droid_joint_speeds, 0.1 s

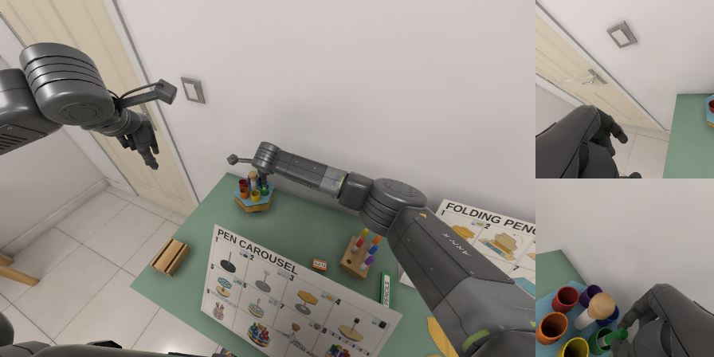R joints 70 3 -83 67 35 -72 68, 577 64 157, 0 0 -100, 100 3 0, 3, tips 17 33 124, 16 58 126, 7 45 63, -10 43 56, -22 41 51. L joints 104 68 -80 128 71 -100 80, 398 303 400, 0 0 -100, -90 -43 0, 26, tips 15 -19 124, 15 -75 126, 7 -43 74, -10 -40 66, -22 -39 59. Torso joints 397. Base. Head 5 46. Camera 73 10 690, 69 6 -72, 9 -100 0

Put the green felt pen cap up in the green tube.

[-0.03, 0.02, -0.01, 0.02, -0.05, 0.04, 0.04, 1.00, 0.000, 0.000, 0.000, 0.000, 0.000, 0.000, 0.000, 0.000, 0.000, 0.000, 0.000, 0.000, 0.000, 0.000, 0.000, 0.00, 0.00, 0.00, 0.00, 0.00, 0.00, 0.00, 0.73, 0.000, 0.000, 0.000, 0.000, 0.000, 0.000, 0.000, 0.000, 0.000, 0.000, 0.000, 0.000, 0.000, 0.000, 0.000, 0.000, 0.000, 0.000, 0.00, 0.00, 0.00]
